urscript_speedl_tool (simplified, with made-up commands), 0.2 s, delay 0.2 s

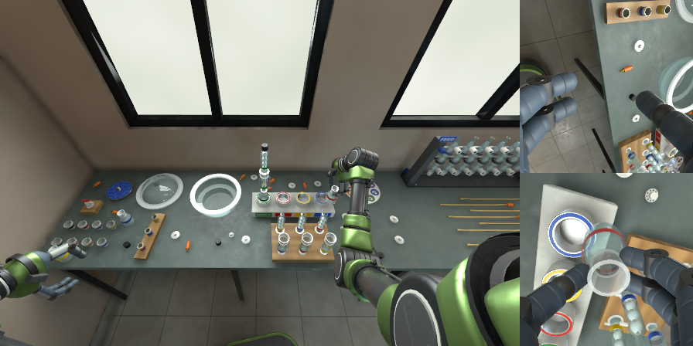R 320 722 565, 2 100 -5, 36 -5 -93, 22, tips 0 -20 145, 12 19 146, -12 18 146. L -485 581 192, 10 91 39, 22 -40 89, 48, tips 0 33 146, 12 -32 147, -12 -32 147. Base. Camera 1691, 0 74 67, 100 0 0

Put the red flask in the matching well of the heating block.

right: speedl(in_tool([0.009, 0.009, 0.001, 0.01, -0.01, 0.00]), a=5)
right: rq_move(241)
right: set_thumb([0.000, 0.000, 0.000])
right: set_index([0.000, 0.000, 0.000])
right: set_middle([0.000, 0.000, 0.000])
left: speedl(in_tool([-0.015, 0.001, -0.008, 0.00, 0.01, 0.00]), a=5)
left: rq_move(157)
left: set_thumb([0.000, 0.000, 0.000])
left: set_index([0.000, 0.000, 0.000])
left: set_middle([0.000, 0.000, 0.000])
set_base([0.054, 0.058, -0.14])
